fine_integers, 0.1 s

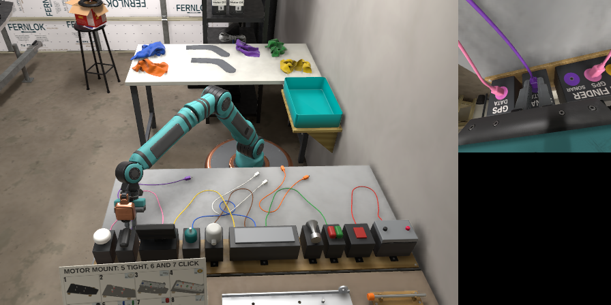R 955 -439 58, 59 7 -80, -13 99 0, 13. Camera 1807 1 1209, -76 -6 -65, -9 100 1
95458,-43864,5783,-1622,24983,506,1315

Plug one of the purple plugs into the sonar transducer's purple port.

96361,-43775,5824,-1622,24916,502,14
